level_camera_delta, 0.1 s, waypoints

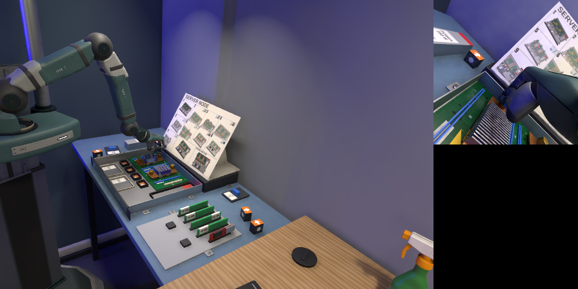R -230 654 1329, 19 96 18, 70 -26 66, 0, tips 21 44 80, 17 48 124, 6 44 75. Base. Camera 1548, 4 40 92, 100 -9 0

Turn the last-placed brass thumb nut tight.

R506501491500504500500t501501500i500501500m500500500 B500500501
